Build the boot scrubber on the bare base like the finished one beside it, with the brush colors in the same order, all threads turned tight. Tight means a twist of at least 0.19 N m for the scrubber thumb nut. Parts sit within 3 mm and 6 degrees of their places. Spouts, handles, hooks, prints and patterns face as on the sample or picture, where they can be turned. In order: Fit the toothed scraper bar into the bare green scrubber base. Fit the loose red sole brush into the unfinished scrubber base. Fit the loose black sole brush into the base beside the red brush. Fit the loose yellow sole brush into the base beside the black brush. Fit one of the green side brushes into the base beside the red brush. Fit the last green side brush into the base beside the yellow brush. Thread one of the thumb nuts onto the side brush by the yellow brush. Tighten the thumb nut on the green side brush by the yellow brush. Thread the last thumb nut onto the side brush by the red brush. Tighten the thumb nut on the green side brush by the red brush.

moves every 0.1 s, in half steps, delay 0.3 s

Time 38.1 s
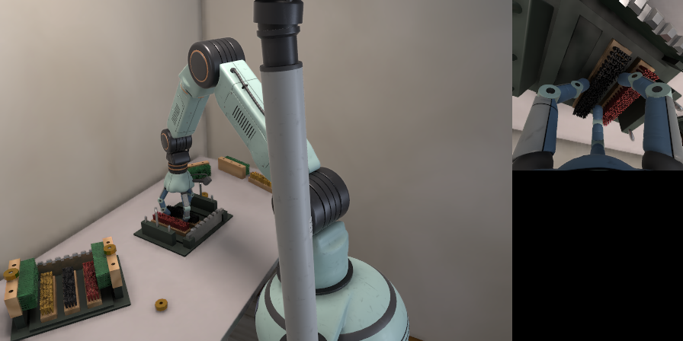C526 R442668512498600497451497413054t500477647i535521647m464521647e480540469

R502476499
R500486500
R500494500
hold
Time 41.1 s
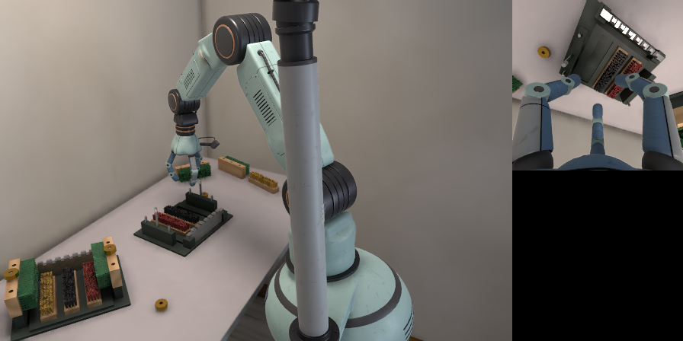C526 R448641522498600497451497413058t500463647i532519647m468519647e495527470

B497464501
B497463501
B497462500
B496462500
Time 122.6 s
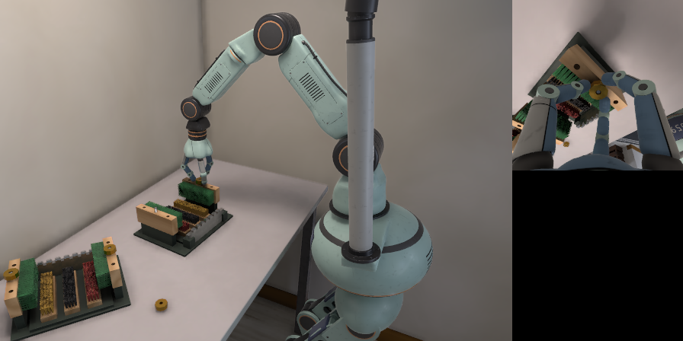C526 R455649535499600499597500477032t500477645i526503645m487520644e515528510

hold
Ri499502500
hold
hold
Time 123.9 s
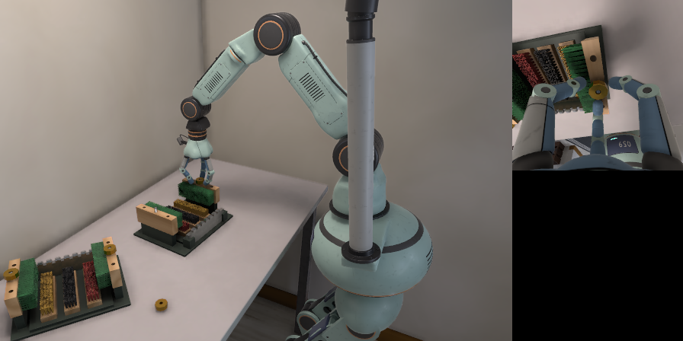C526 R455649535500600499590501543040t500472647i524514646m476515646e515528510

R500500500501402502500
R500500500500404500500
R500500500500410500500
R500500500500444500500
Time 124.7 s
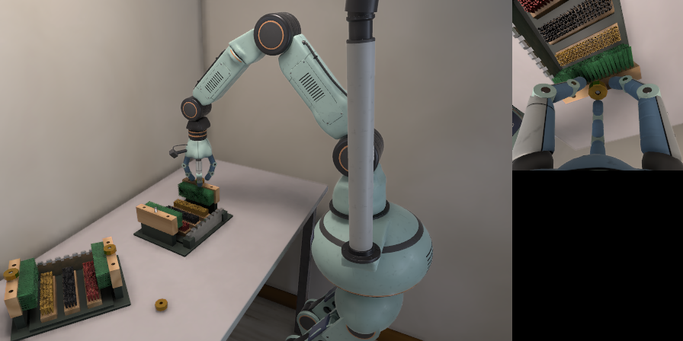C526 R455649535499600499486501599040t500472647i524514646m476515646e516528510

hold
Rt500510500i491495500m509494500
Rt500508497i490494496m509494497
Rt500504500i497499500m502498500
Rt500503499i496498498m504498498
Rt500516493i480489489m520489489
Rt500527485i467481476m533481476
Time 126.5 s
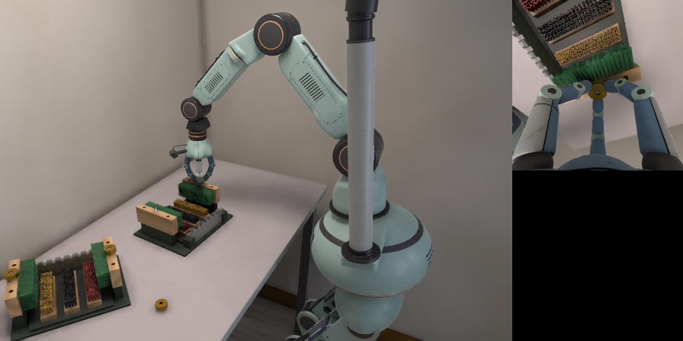C526 R455649535499600499486501599022t500481645i516510645m483510645e515528510

R500498500500562500500t500524486i469484477m527479478
R498498501500562500500t500527484i464484473m528475475
R496498500500564500500t500530481i459485468m527472472
R494498501500566500500i457488468m524470473
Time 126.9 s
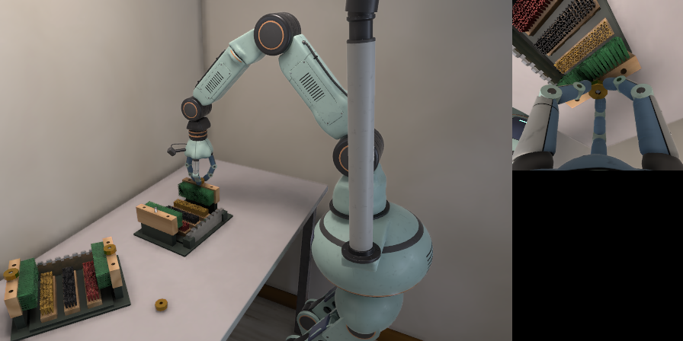C526 R456649535500600499516501599022t500481645i520506645m488514644e516528510

R492498502500564500500i455491469m521467474
R493498504501552502500t501529481i454493468
R494498506501528502500t501529481i453495468m519465473
Rt501529481i456498470m519463472
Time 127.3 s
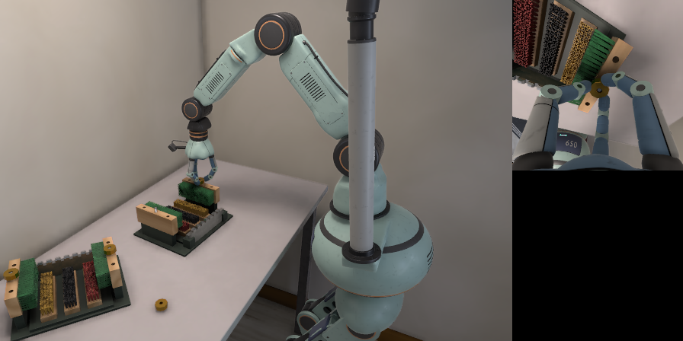C526 R456649534500600499562501578023t500482645i523500645m493516643e516528510

Rt501529481i456499471m519462472
R498496504502502499500t501529482i456501472m519461472
Rt502529482m518460472
Rt502529482i455503472m517459472
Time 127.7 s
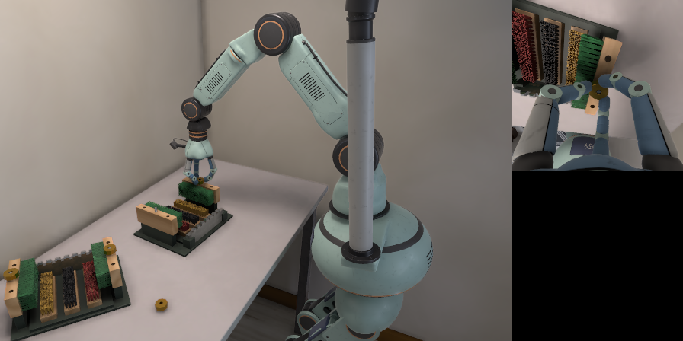C526 R456650534499600499571501571022t500482644i521499644m493517643e516528510

R498496504501514502500t502528482i455504472m517458471
R498496504500538500500t502528482i455505472m516457471
R498496504500552500500t502528482i455507472
R500496504500558500500t502528482i455509472
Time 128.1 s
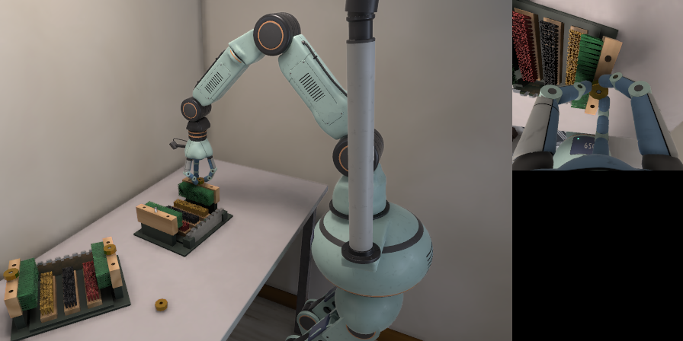C526 R455650534500600499572501570022t500482644i521499644m493517643e515528510

R500496504501548502500t503526484i455510474m513455473
Rt503525484m510454474
R502494508502508499500t503523486i455513476m507454477
Rt503522487i456513477m505455479
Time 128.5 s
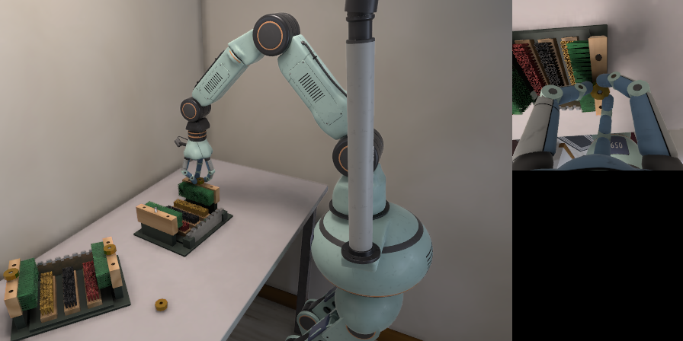C526 R455650534499600499592501538022t500484644i521495643m500521641e515528510

Rt503521487i457513478m504456480
Rt502511495i473504489m509476488
Rt500501500i500499500m501500500
Rt500498500i502501500m498501500
Rt500497499i503503500m496502500
Rt500493500i504509501m487503502
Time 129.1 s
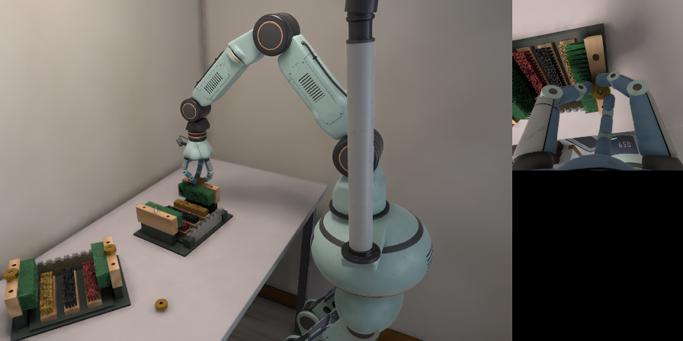C526 R455650534500600499593501536024t500483644i521494643m500521641e515528510

Rt500491501i503516503m483499504
Rt500491502i502512503m484496504
Rt500497502i499510502m489494503
Rt500500501i499506501m493494502
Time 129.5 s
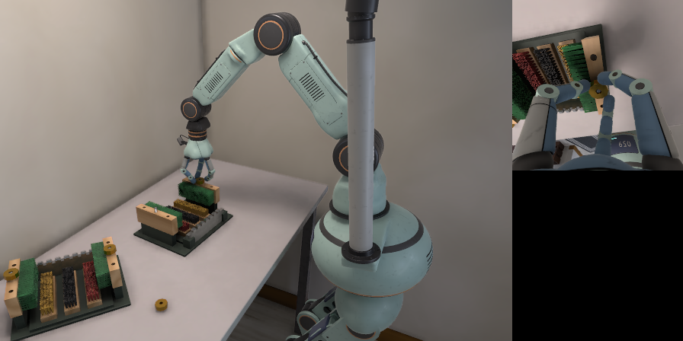C526 R455649534500600499594501535031t500478645i524497643m496523642e515528510

Ri499505501m495496501
hold
Rm498499500
hold
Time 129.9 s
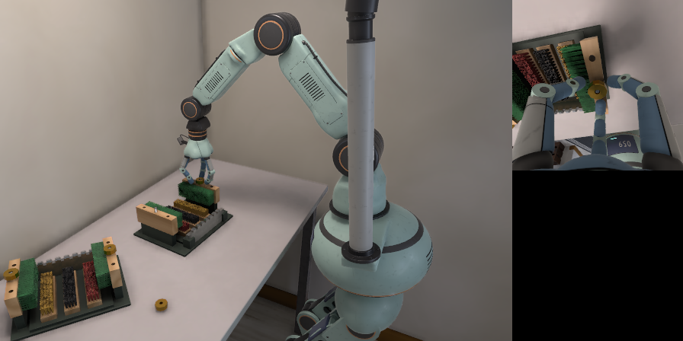C526 R455649535500600499594500535039t500471647i525511646m479517646e516528510

R500492500t500496500i503502500m496502500
R500480500
R499464491500492500500m497501500
R498450473500478500500
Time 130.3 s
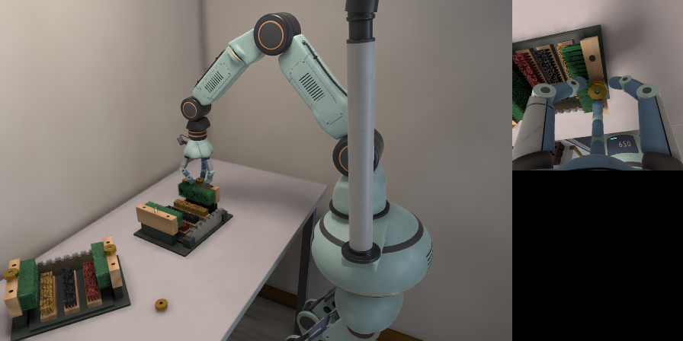C526 R455649535500600499594500535041t500471647i525514647m476514646e516528510

R497452451500460500500
R495468431500442500500
R492480419500432500500
R491492417500430500500
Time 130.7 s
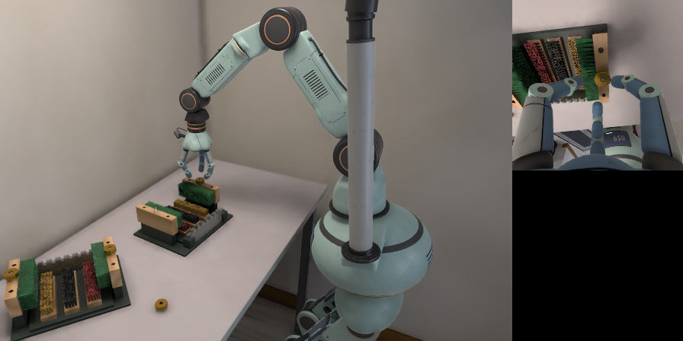C526 R455640531500600499589501545048t500468647i527516647m472516647e519525507

R493498416500430500500
R492502419500432500500
R492506419499430498500
R492510419499430498500
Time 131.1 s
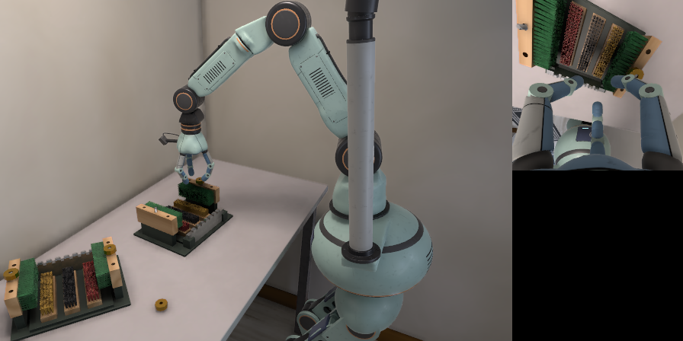C526 R454637513500600500555500584048t500468647i527516647m472516647e522521500

R493512416498430501500
R493512416498430501500
R492514419500430500500
R491516417500430500500
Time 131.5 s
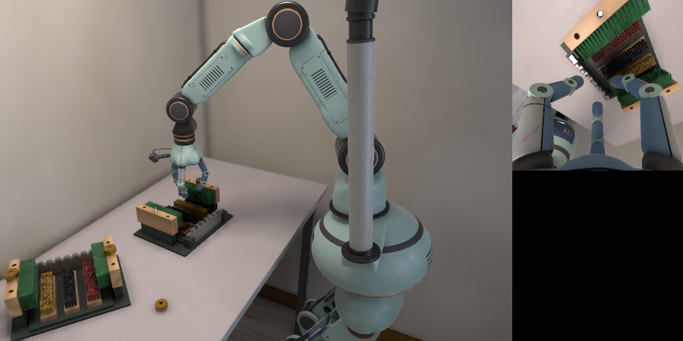C526 R452638495500600500505500600048t500468647i527516647m472516647e521521494

R492518419500430500500
R493520416499430498500
R493520416499430498500
R493522416498430501500
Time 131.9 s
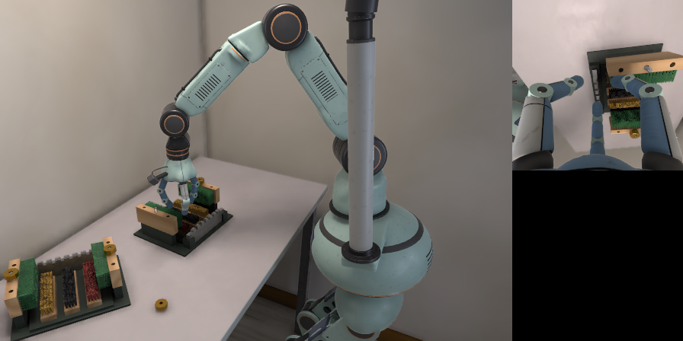C526 R451641477499600500453499588048t500468647i527516647m472516647e518522487

R493524416498430501500
R493526421500430500500
R491528417500428500500
R493530416499430498500
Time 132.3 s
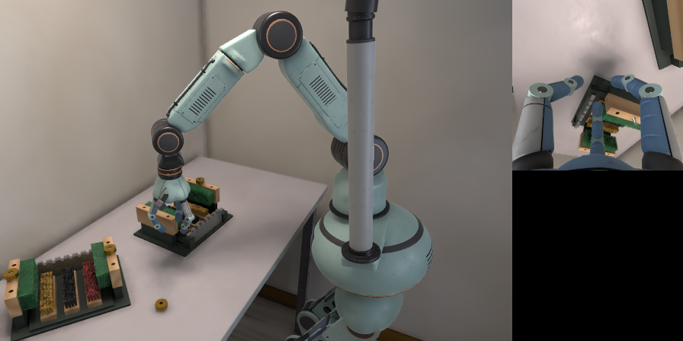C526 R449647456500600500411500546048t500468647i527516647m472516647e512527477

R494532418499432498500
R493536416500428500500
R492542419500432500500
R493550425500436500500
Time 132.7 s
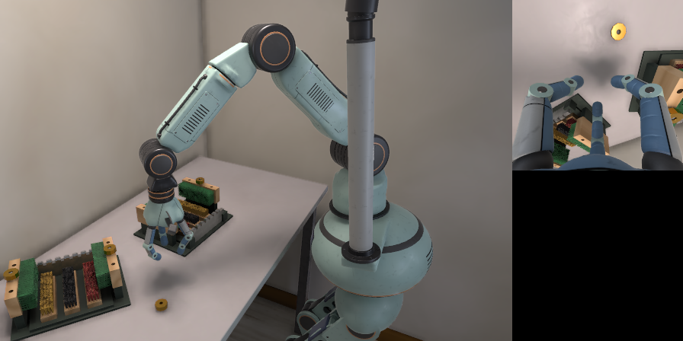C526 R448653440500600500400500501048t500468647i527516647m472516647e508532470

R494546443498452501500
R497538467498472501500
R498522489498488501500
R499510498
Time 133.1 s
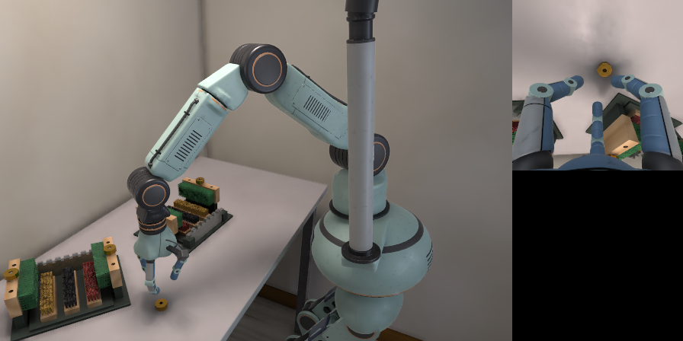C526 R447662423500600501412501453048t500468647i528516647m472516647e503541459

R500502500
hold
hold
hold
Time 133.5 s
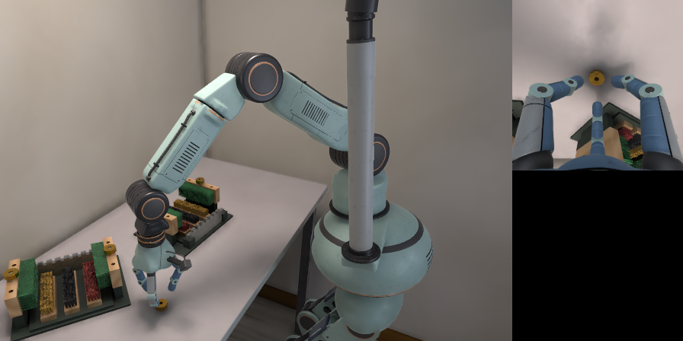C526 R447667421500600500416500445048t500468647i527516647m472516647e501545456

R503508501
R505520501
R505532501
R503540501
R502534499
R502522499
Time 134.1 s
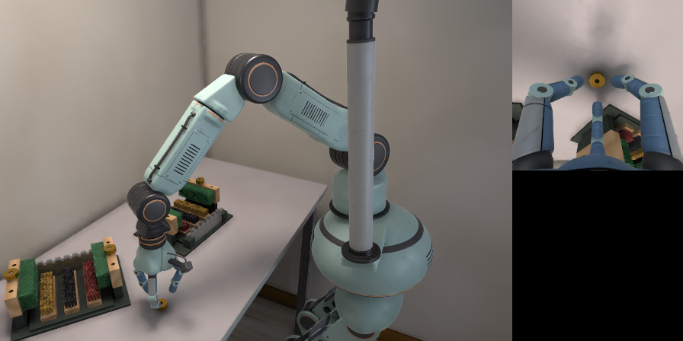C526 R447669421500600500416500446048t500468647i527516647m472516647e500546456

R500510500
hold
hold
hold
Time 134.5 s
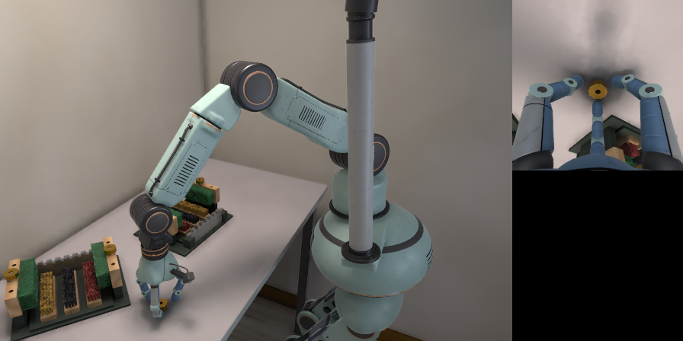C526 R448676421500600500416500446048t500468647i528516647m472516647e498550454

hold
Rt500512500i489494500m510494500
hold
Rt500512500i489494500m511494500
Rt500505498i493496497m506497498
Rt500515493i481489489m519490490
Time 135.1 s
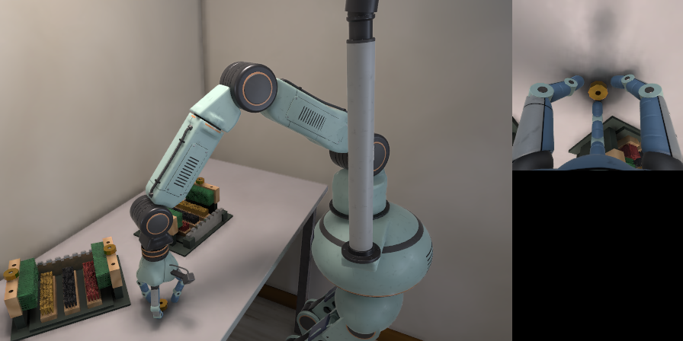C526 R448676421500600500416500446043t500470647i525515647m474515647e498550454

Rt500525486i469482477m531483478
Rt500527484i467481474m533481474
Rt500527484i467481474m534480473
Rt500526484
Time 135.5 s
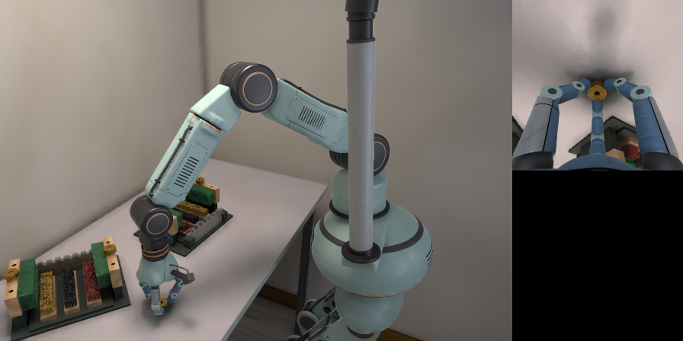C526 R448676421500600500416500446024t500480646i517510646m482510646e498550454

Rt500527483m535480472
Ri467482474
R499494503500498500500i466482473m536479471
R499482505500494500500t500527483i465481472m536479470
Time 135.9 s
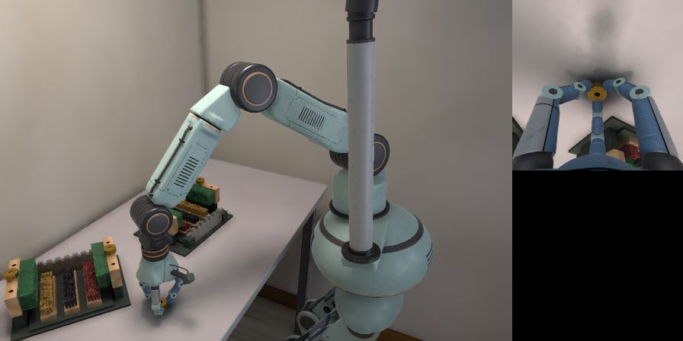C526 R448676421500600500416500446022t500482645i516508645m482510646e498550454

R495468519500482500500i465481471
R490452538500462500500t500528482m537478469
R487444556502446499500
R484444567502436499500
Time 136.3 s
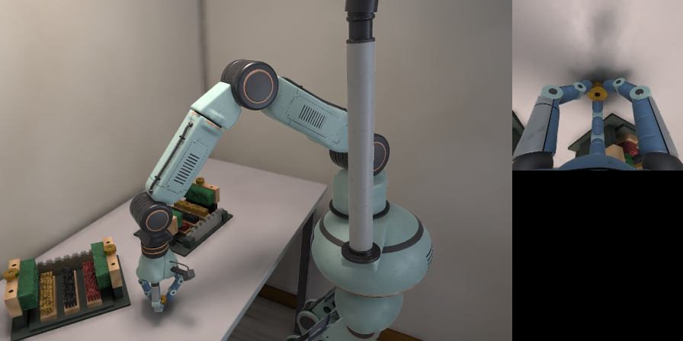C526 R447672423500600500420500440021t500482645i516509645m482510646e499547456

R482450568500434500500
R480452569502432499500
R481456571502432499500
R480458569502432499500
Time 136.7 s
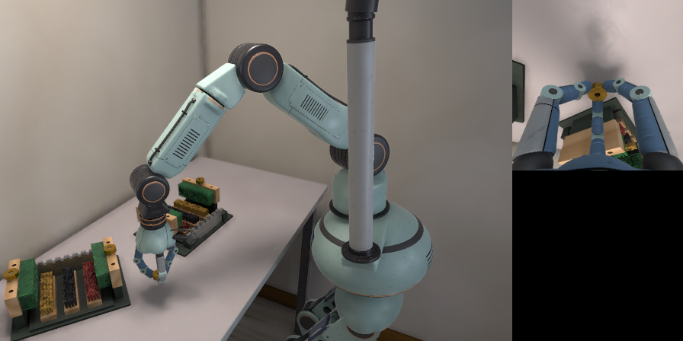C526 R444662434499600500449499414021t500482645i515509645m482510646e501541463

R483460570502432499500
R483462570500432500500
R482466568500434500500
R480466569502432499500
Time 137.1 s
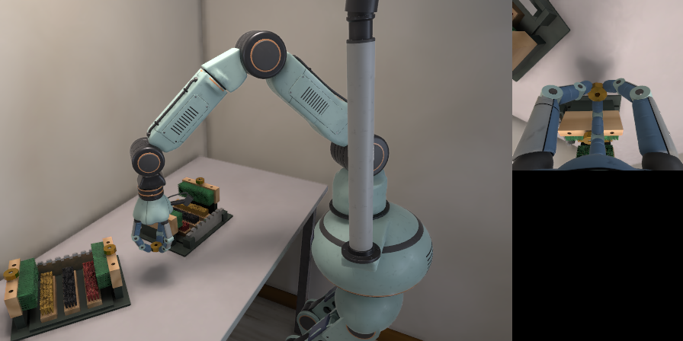C526 R440652450499600500498500400021t500483645i515509645m482510646e504535472

R480470569503430501500
R483472570501430502500i464482471m537478468
R483476570500432500500
R482480568502434499500
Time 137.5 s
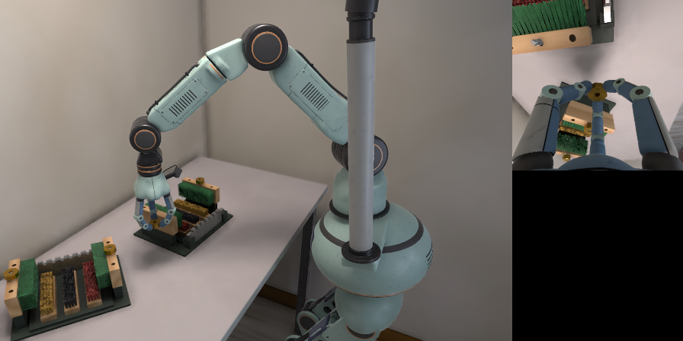C526 R435645465500600499547500412021t500483645i515509645m482510646e506532479

R481490567503434501500
R483502563502438499500
R487512549500452500500
R491520528501472502500
